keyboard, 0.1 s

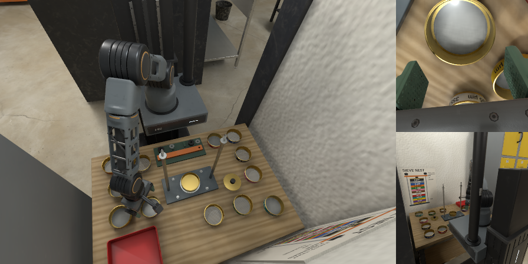R -154 749 188, 10 99 -3, -37 0 -93, 94. Base. Camera 807, 6 82 57, 100 -8 0

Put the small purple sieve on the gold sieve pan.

-
